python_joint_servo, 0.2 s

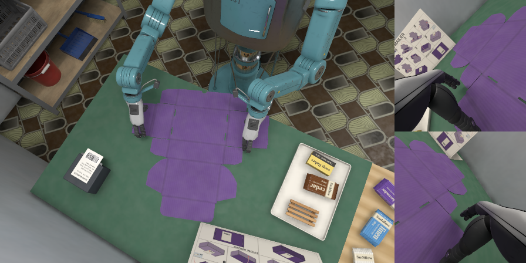R joints 50 15 -24 68 28 -75 -6, 618 -209 908, -10 -9 -99, 93 36 -12, 96, tips 15 -12 123, 21 106 124, 4 106 125. L joints 28 12 -23 106 0 -99 34, 493 191 907, -13 2 -99, -96 -24 12, 96, tips 15 12 123, 21 -106 124, 4 -106 125. Torso joints 358. Base. Camera 803 211 1847, -24 -21 -95, -45 89 -8
right.servo_j([0.868, 0.259, -0.419, 1.178, 0.496, -1.309, -0.108])
right.gripper.move(0.096)
right.move_thumb(0.015, -0.012, 0.123)
right.move_index(0.021, 0.106, 0.124)
right.move_middle(0.004, 0.106, 0.125)
left.servo_j([0.481, 0.210, -0.399, 1.854, 0.005, -1.731, 0.601])
left.gripper.move(0.096)
left.move_thumb(0.015, 0.012, 0.123)
left.move_index(0.021, -0.106, 0.124)
left.move_middle(0.004, -0.106, 0.125)
torso.move(0.358)
base.move(0.000, 0.000, 0.000)

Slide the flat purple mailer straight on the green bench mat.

right.servo_j([0.872, 0.230, -0.434, 1.105, 0.492, -1.247, -0.134])
left.servo_j([0.447, 0.239, -0.406, 1.840, 0.011, -1.680, 0.632])
